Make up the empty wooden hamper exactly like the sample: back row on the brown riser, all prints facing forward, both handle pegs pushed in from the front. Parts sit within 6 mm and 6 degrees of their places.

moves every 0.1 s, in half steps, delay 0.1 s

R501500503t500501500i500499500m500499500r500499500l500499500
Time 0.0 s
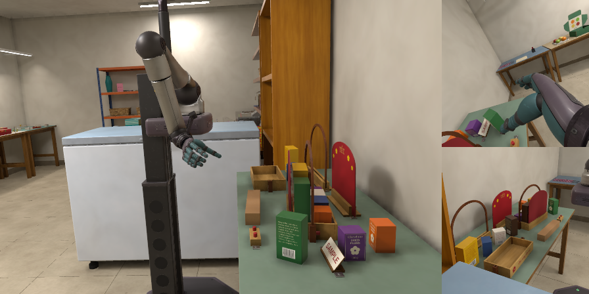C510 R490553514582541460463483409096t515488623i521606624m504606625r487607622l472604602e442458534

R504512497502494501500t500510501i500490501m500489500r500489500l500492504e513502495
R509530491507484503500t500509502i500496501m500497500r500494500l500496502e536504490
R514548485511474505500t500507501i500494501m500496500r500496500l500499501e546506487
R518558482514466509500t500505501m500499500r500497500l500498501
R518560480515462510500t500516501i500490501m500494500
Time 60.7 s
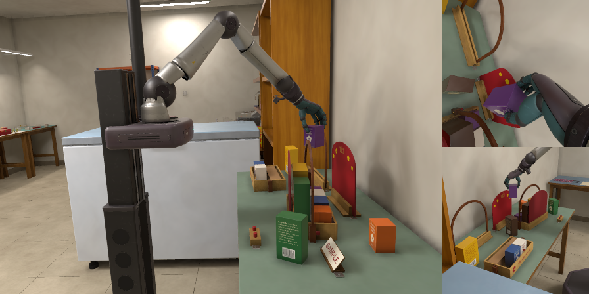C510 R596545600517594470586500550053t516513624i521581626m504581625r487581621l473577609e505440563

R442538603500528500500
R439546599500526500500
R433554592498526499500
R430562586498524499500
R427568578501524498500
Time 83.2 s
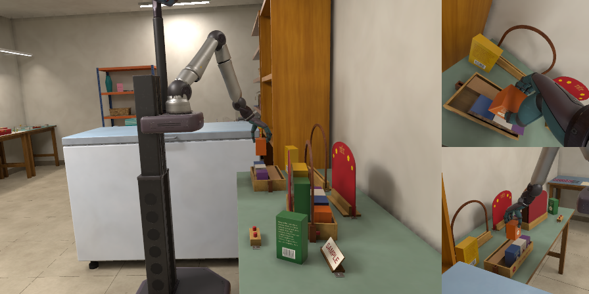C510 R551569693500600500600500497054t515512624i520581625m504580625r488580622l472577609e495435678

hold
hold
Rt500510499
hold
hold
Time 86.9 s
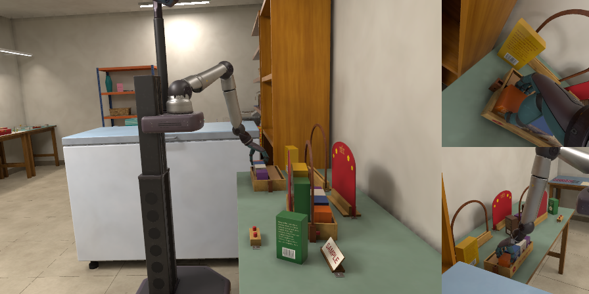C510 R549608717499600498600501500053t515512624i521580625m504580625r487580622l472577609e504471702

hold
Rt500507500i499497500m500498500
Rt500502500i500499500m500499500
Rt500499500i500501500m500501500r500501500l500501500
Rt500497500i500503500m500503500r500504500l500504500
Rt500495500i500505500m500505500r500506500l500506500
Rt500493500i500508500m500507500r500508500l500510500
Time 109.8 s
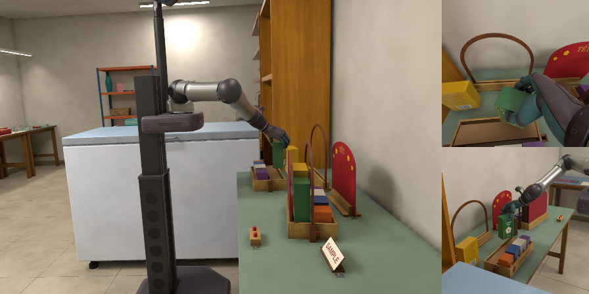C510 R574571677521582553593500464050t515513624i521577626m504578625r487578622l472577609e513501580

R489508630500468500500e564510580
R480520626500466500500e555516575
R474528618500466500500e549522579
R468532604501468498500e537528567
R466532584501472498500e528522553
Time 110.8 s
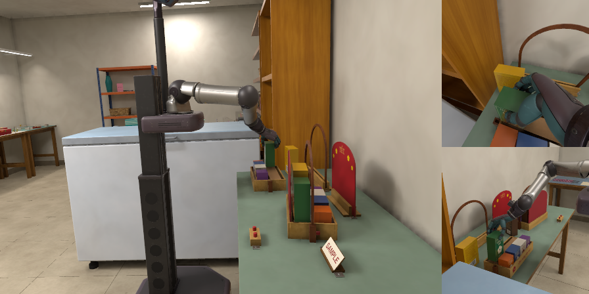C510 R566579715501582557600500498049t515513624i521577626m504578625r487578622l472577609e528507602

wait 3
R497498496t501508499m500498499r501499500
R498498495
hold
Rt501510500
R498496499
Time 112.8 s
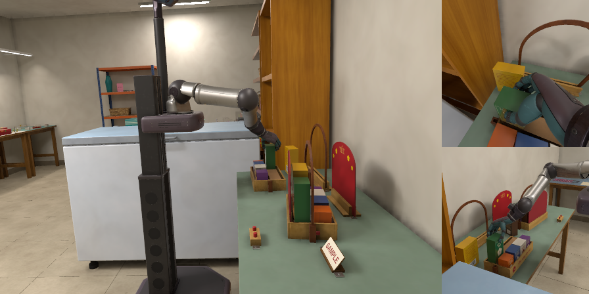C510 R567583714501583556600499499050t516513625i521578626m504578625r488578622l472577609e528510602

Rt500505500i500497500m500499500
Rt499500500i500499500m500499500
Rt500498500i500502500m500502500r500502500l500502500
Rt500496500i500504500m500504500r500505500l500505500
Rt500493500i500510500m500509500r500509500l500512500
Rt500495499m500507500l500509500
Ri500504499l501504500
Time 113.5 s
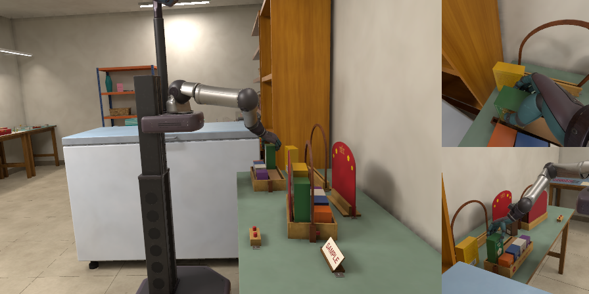C510 R567583714501583556600499499063t516507625i522585626m504584625r487584622l472586609e528510601

Rt499500500l500501500
Rl500501500
Rl500502500
Rl500501500
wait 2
R498464499
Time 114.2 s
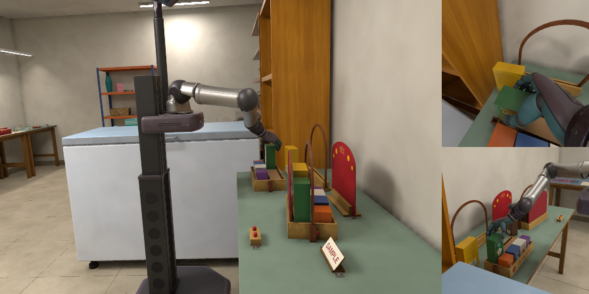C510 R567583714501583556600499499065t515506625i522587625m504587625r487587622l473590609e528510602

R502430501
R518408509495500496500
R538416518493498492500t500494500i499506501m500506501r500507500l500505498
R567456532492496485500
R589502541493496479500i500505500m500505500
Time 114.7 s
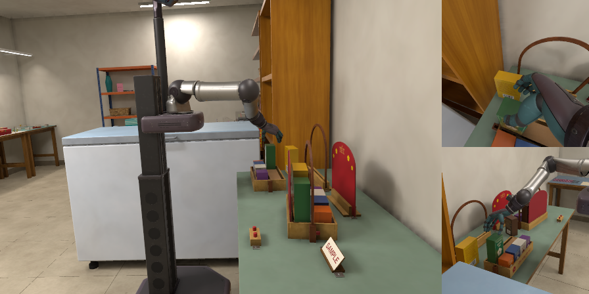C510 R571569716503584554600496500072t515503625i521590626m504590626r487591622l473591608e530497605

R600534546491498478500l499503499
R600542546489498481500
R590540539481498498500
R577532533476498513500
R563520526474500523500
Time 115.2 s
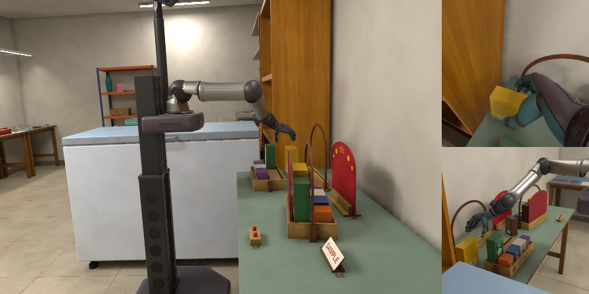C510 R593576726510589545599487504078t515500625i521593625m504593625r487594622l472595607e536498625

R549512523478500523500
R529504514486500515500
hold
R501498498
hold
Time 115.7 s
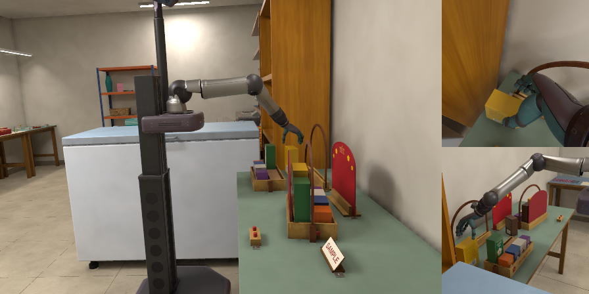C510 R601579730498594534600500505078t515500625i521593625m504593625r487594622l472595607e537493637

hold
hold
hold
R497524501t500504500i500494500m500495500r500495500l500496502
R496550503
R496566505t500504500m500495500r500495500l500496501
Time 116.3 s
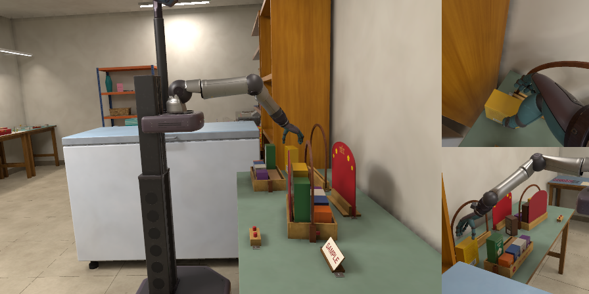C510 R601581730499594534600500505073t515502625i521590625m504591625r487591622l472593608e537496638

R497560507t500501500m500499500
R496538503t500505500i500496500m500498500l500499500
R497516501t500502500i500499500m500499500
Rt500504500i500498500m500498500
Rt500504500i500495500m500495500r500494500l500494501
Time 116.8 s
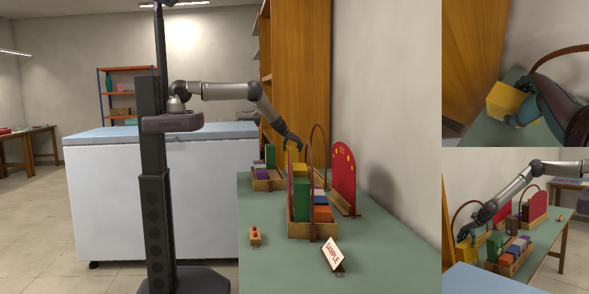C510 R601591731499594534600500505064t515507625i521586625m504587625r488588622l472590609e537501641

R496498498t500509500r500490500l500493501
Rt500504500i500495500m500495500r500495500l500494500
Rt500504500i500496500m500495500r500495500l500496500
Rt500499500i500499500m500499500r500496500l500495500
Rt500505500i500497500
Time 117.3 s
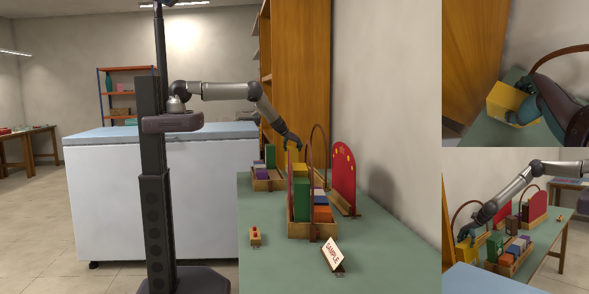C510 R601591731499594534600500505052t515513625i521580625m504580625r488580622l473581609e537501641

Rt501512498i500495499m500499499r500499500
Rt501516498i500492499m500497499r500498500
Rr500497499
Rt500515498i499490499m500495500
Rt500514498
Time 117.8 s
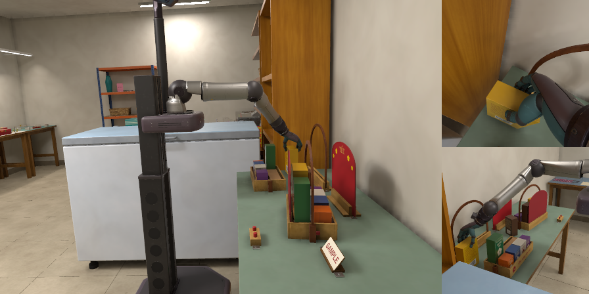C510 R601591731498594534600500505048t516515624i521578625m504578625r487578621l473578609e537501641

Rt500513498
Rt500511499i500493500m500498500
Rt499509499i500494500l500501500
R499492497t499507499i500495500m500499500
R497464492500496500500t499507499i500496499r500499500
R495432482500490500500t499506499l500501500
R493410463500478500500m500499500
R490408446502468501500i500496500
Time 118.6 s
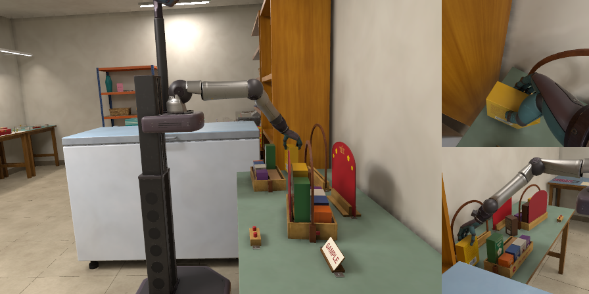C510 R601584729497594534600500508049t514514624i521578625m504579625r487578621l473579609e537494636

R490416433502460501500t501508499l500501500e488456410
R490422429500456500500t501509499i500495500e485478406
R490428429500456500500m500498499e479498401
R488428428500454500500l500501500e476520402
R487428421502454501500e472534402
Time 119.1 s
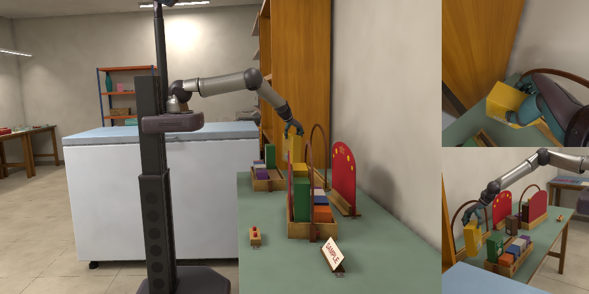C510 R599567715487594531592500538049t514514624i521578626m504579625r487578621l473580609e533488615

R483428414502454501500e469544407
R481430405500454500500
R479436401500454500500
R479452410500454500500
R479468428500454500500
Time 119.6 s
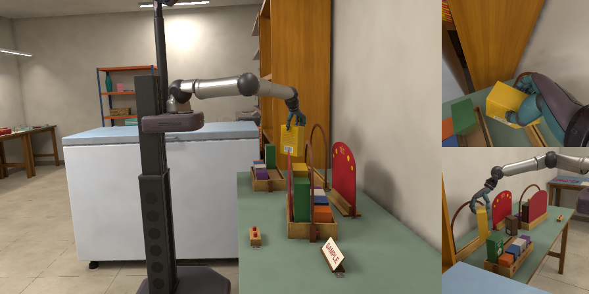C510 R595552694477594525573500568049t514514624i521578626m504579625r487578621l473581609e526495597

R480486453500456500500e498536495
R480500473500456500500e505538509
R483508485500456500500
R482510491500454500500
R483512494499454502500
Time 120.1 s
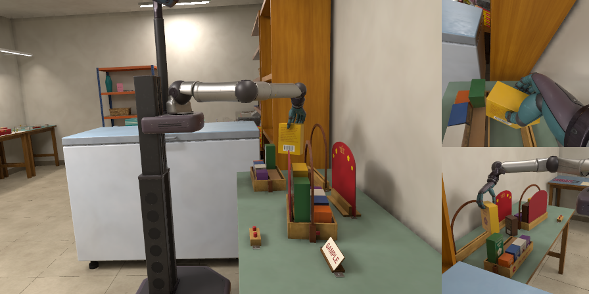C510 R591550685470594516545500589049t514514624i521578626m504579625r487578621l473581609e527502598

R483512494499456502500
R484510497500456500500
R482510496500456500500
R482510496500456500500
R482510496500456500500
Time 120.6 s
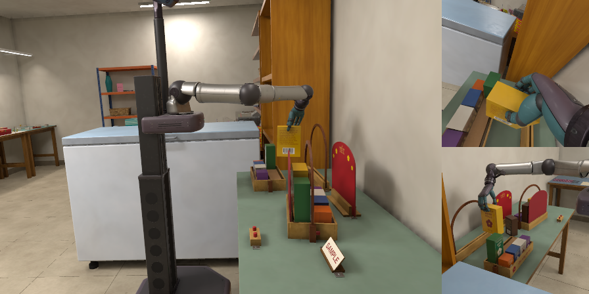C510 R587554684466594504512500599049t514514624i521578626m504579625r487578621l473581609e531504607

R482510496500456500500e517510553
R483510494500456500500e516510554
R483510494500456500500
R482510496498456499500
R480510495498456499500
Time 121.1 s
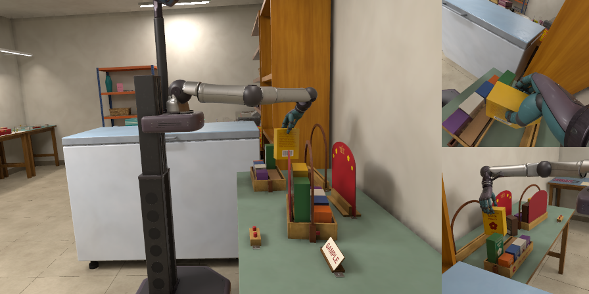C510 R584557683467594493477499597049t514514624i521578626m504579625r487578621l473581609e534506618

R480510495500456500500
R481510493500456500500
R482508496500458500500t502508500l500501500
R485506495500466500500
R488504497500476500500
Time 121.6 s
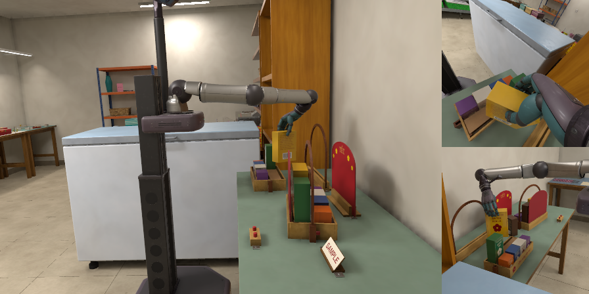C510 R581560682472594482446500584049t515514624i521578626m504579625r487578621l473581610e536505628

R491502496500482500500
R491500496498484499500
R490500497498486499500
R492502498500486500500
R493502497500486500500t500508499l500501500
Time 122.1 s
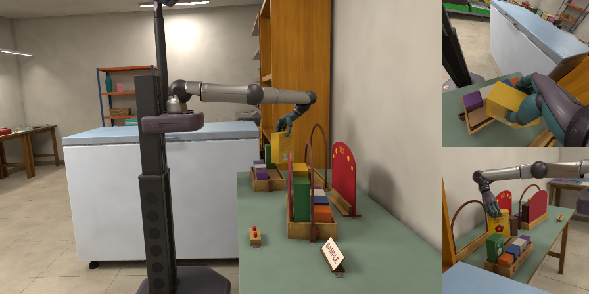C510 R579561681474594477434500575049t516514625i521578626m504579625r487578621l473582610e536505632

R493502497500486500500
R491500496500486500500
R490500497500486500500e498510513
R490502497500484500500e499506515
R490502497500484500500e499506515
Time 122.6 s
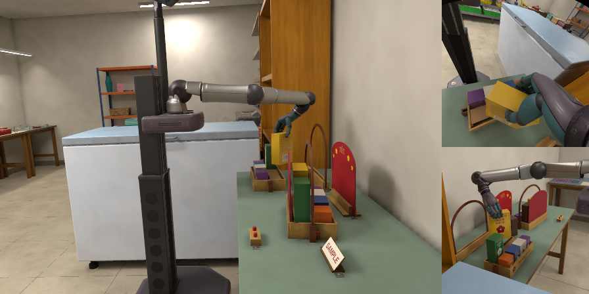C510 R578562681477594475426500568049t515514625i521578626m504579625r487578621l473583610e536506634

R491500496500484500500e498500513
R491500496500486500500e502494514
R491502496500486500500e502490514
R492500498500486500500e501488516
R492502498500486500500e501490516
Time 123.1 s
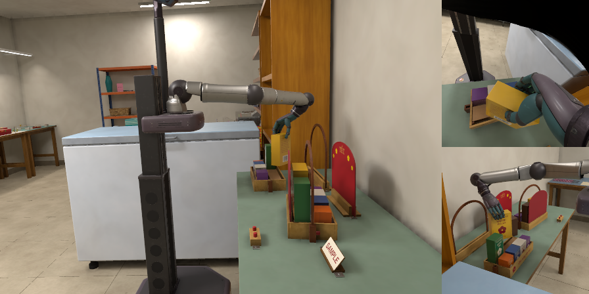C510 R577563680480594472419500558049t515514625i521578626m504579625r487578621l473583610e537504636

R490502497500486500500e499490511
R490502497500486500500t499508499l500501500e499492511
R490500497500484500500e500494513
R490502497500484500500e500494513
R490502497500484500500e500488513
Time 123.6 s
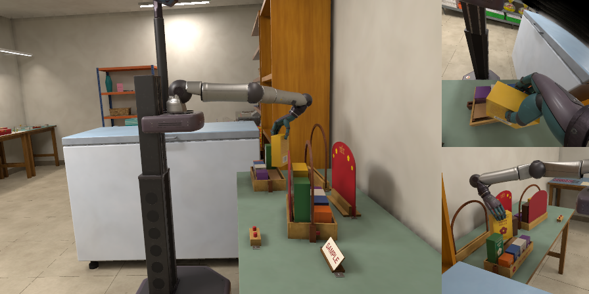C510 R575564680483594470412500548049t514514625i521578626m504579625r487578621l473584609e537503638

R489502499501486498500e501488507
R489502499501486498500e501490507
R489504499500486500500e499494511
R489504499500486500500e500488513
R488504501500486500500e500488513
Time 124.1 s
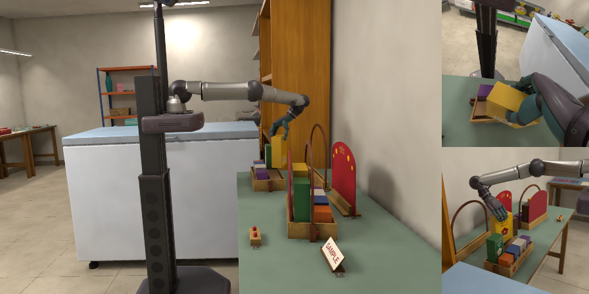C510 R574566680487594468407500538049t514514625i521578626m504579625r487578621l473584609e537500640

R489502499500486500500e499490511
Re498494508
R494500499t501509499l500501500
hold
hold
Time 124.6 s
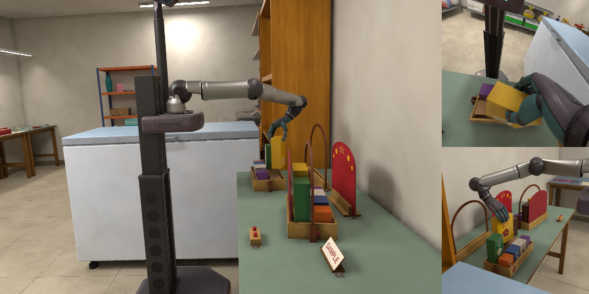C510 R572567680489594467405500531049t514514625i521578626m504579625r487578621l473585609e537498641

hold
R495498497500494500500
R491502500500488500500
R488504501500486500500
R485506504500486500500
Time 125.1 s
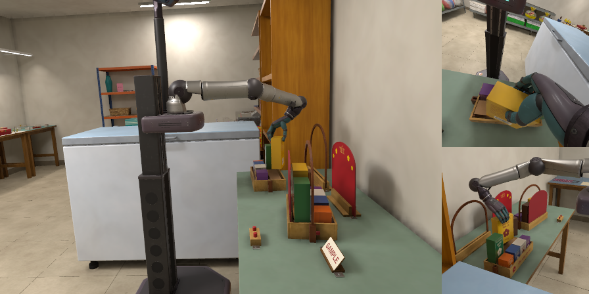C510 R572567680491594467404500527049t514514624i521578626m504579625r487578621l473585609e537498641

R485506504501486498500
R485506504501486498500
R486506502500484500500
R486506502500484500500
R484508506500484500500
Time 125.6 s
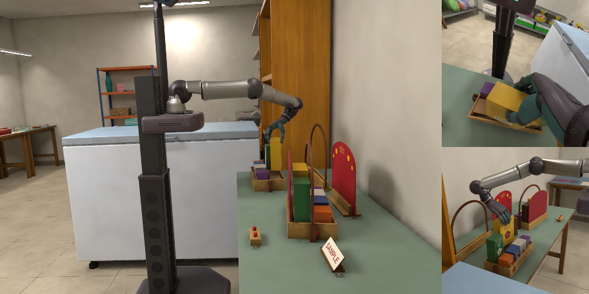C510 R569570682495594466401500515049t514514624i521578626m504579625r487578621l473585609e537498642

R483508507502484501500
R480510508502484501500t502508499l500501500
R481510507500486500500
R487506505500490500500
hold
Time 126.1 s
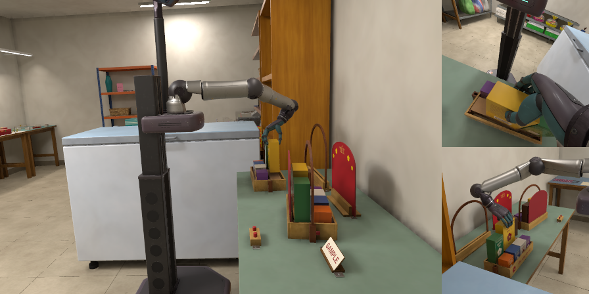C510 R566572683499594466400500503049t515514624i521578626m504579625r487578621l473586609e537498643

hold
hold
hold
Rt500509499l500501500
hold
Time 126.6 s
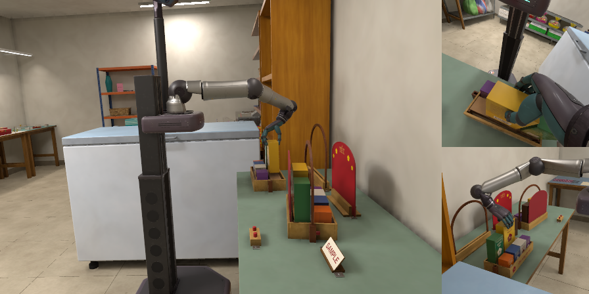C510 R566573684499594466400500502049t515514624i521578626m504579625r487578621l473586609e537498643

hold
R497500507502496501500
R497502516504492502500
R497506516504492502500
R497510507e499490524
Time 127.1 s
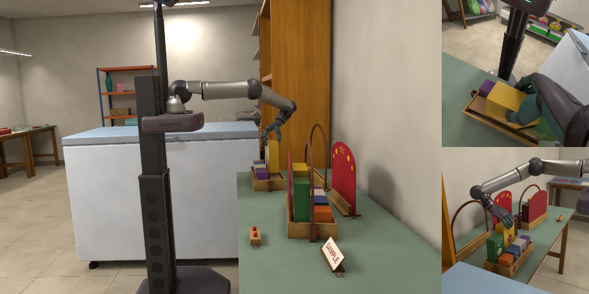C510 R566573686499595467400499499049t515514624i521578626m504579625r487578621l473587609e537499646

R496514498
R497512496
R499508497
R498502499
hold
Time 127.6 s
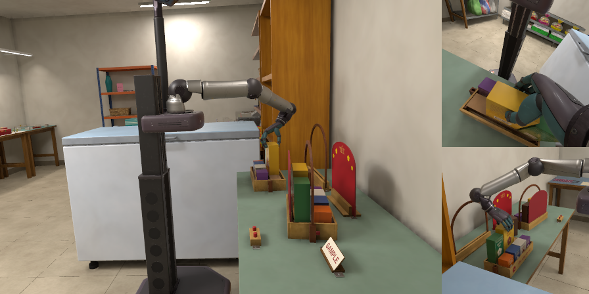C510 R566576686499595468400499498049t515514624i521578626m504579625r487578621l473587609e537498648

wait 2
R497500496t500506500i500496500r500499500
Rt500502500i500499500m500499500r500499500
Rt500499500i500501500m500501500r500501500l500501500
R498498499t500497500i500503500m500504500r500504500l501500500
Rt500495500i500505500m500506500r500506500l500503499
Rt500493500i500508500m500507500r500508500l500504499
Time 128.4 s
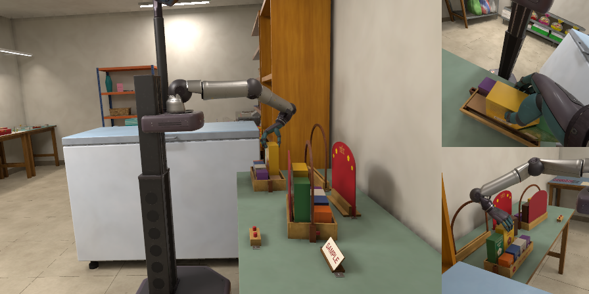C510 R566577686499595468400499498054t515512625i521581626m504581625r487580621l473587609e536498648

Rt500495500i500506500l500501500
Rt500498500l500499500
hold
hold
R496464498
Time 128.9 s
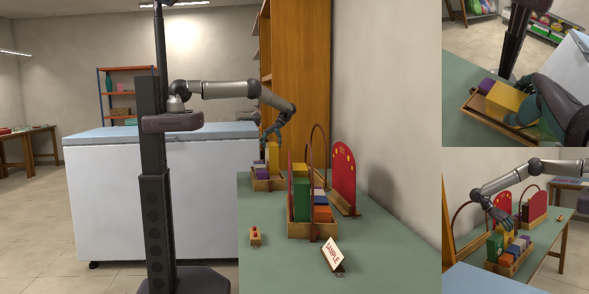C510 R566576686499595468400499498065t515507625i521587626m504587625r487587621l473589609e536498648

R497434496503502499500t500494500i500506500m500507501r500507500l500504499
R499424493507508490500m500507501
R497440488512516484500m500505500
R501456476518522477500l499503499
R503466466522524473500
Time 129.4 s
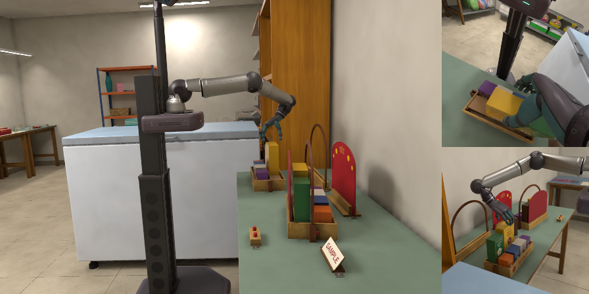C510 R566565685504596472400505504077t515501625i521593626m504593626r487594621l473593608e536486637

R507478457523526471500
R506488454523526471500
R506494454523526471500
R506498454523524471500
R508498455524524469500
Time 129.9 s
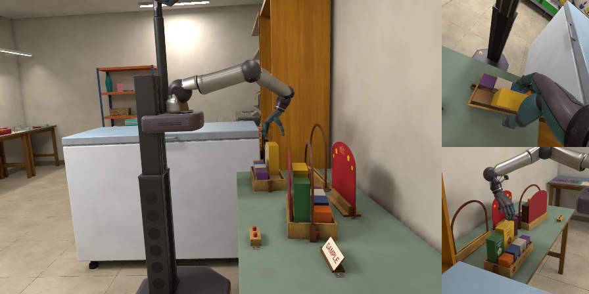C510 R569561677522597486407525526077t515501625i521593626m504593625r487594621l472595607e530476613

R508500455525524470500
R509498453525524472500
R508500451526526475500
R510498447525530481500
R514498443527532486500
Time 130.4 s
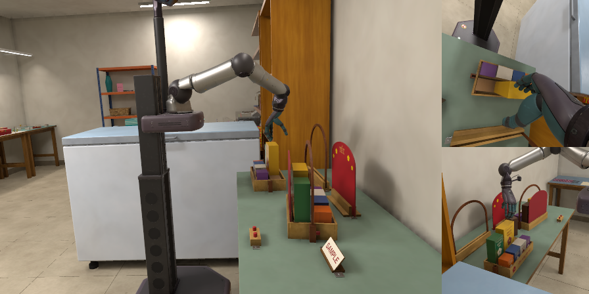C510 R572561667541591498421537550077t515501625i521593626m504593625r487594621l472595607e519473593

R517498442527534491500
R518500440528536493500
R515500441525536494500
R515500441525536494500
R516502443524538496500
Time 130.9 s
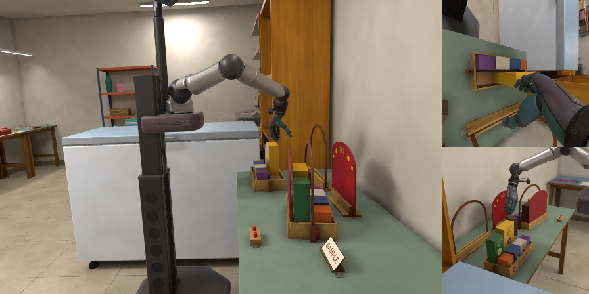C510 R576561654548588504441529576077t515501625i521593626m504593625r487594621l472595607e507477577

R516504443524538496500
R518508444521540497500
R515514445521540497500
R514520447519540498500
R514524447518540500500
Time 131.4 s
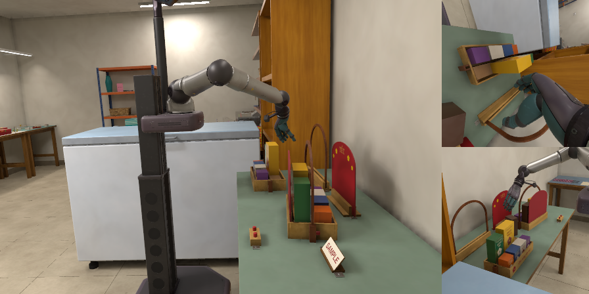C510 R581563641551586504469514594077t515501625i521593626m504593625r487594621l472595607e497483567

R515526450515540501500
R516530452514542502500
R516532457513542506500
R515534459511540514500
R515536459509540518500
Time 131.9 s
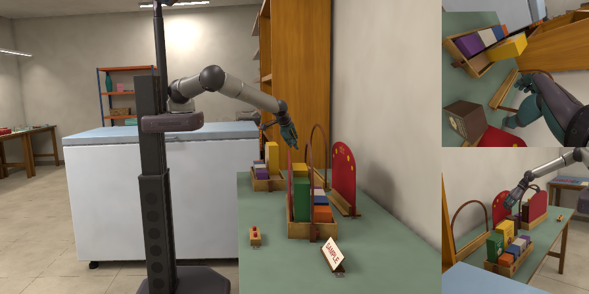C510 R585570629549587498500502600077t515501625i521593626m504593625r487594621l472595607e492487563

R515540460509540518500
R515544459506540514500
R515548459505540513500
R515550460501538512500
R512546466498534508500
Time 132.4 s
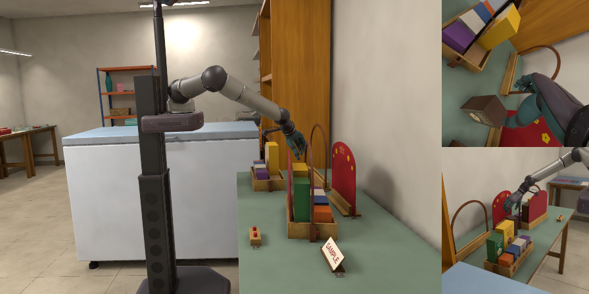C510 R588580619535593490532498595077t515501625i521593626m504593625r487594621l472595607e496487566

R506530478498522504500
hold
R499502497
hold
hold
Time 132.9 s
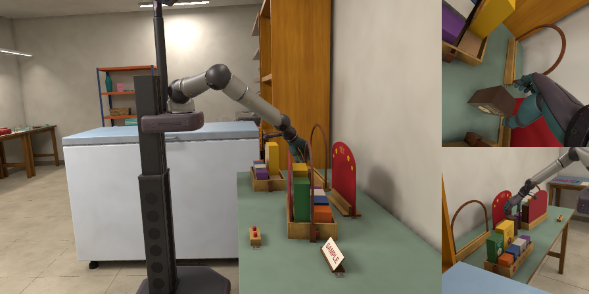C510 R589586615531594485543500590077t515501625i521593626m504593625r487594621l472595607e498486567

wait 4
R498500504
hold
hold
hold
R499524502t500504500i500497500m500495500r500494500l500497501
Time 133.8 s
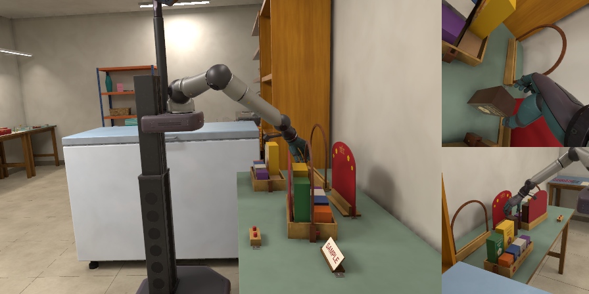C510 R589586616531594485543500590077t515501625i521593626m504593625r487594621l472595607e498486568

R502550501500502500500
R504566500t500504500m500495500
R505562498t500503500i500497500l500497501
R503540499
R500518500t500504500i500499500m500499500
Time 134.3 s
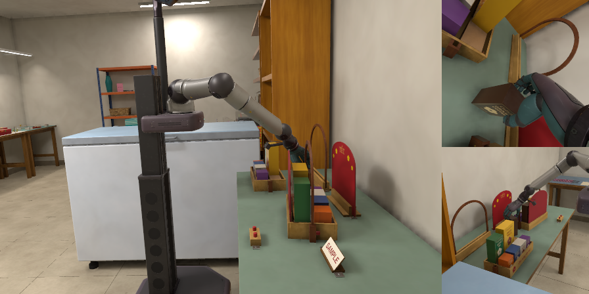C510 R591598615531594485544500590067t515506625i521588626m504588625r487588621l472590609e501496568

Rt500501500i500499500
Rt500504500m500498500r500495500l500495500
Ri500497500m500495500l500494500
Rt500504500i500490500m500495500r500495500l500494500
Rt500504500m500495500r500495500l500495500
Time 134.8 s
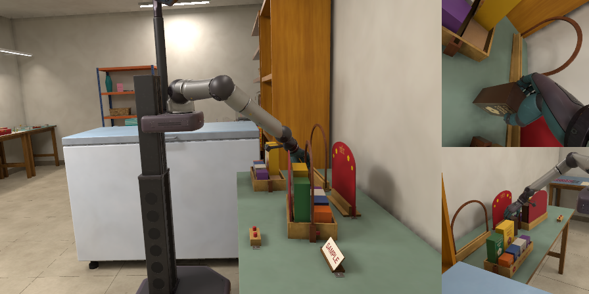C510 R591599615531594485544500590059t515510625i521584626m504583626r487583621l472584609e501496568

Rt500504500i500496500m500495500r500495500
Rt500504500i500501500m500495500r500496500
Rt500499500
Rt500505499i500496499m500499499r500495500l500496500
Rt500511499i500492499m500498499
